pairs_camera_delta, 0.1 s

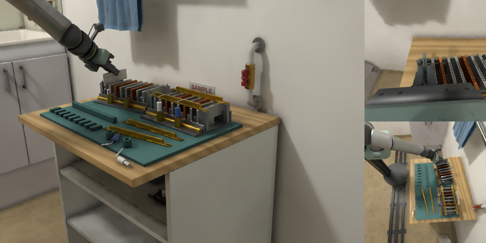R -239 -175 1379, 49 40 78, 79 19 -59, 8. Base. Camera 400, -2 -94 -34

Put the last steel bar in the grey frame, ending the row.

position x=+0 y=+13 z=+5 rotation rx=-0.1 ry=-0.1 rz=+0.4 grip=-8 | base forward=+0 left=+0 turn_left=+0.0
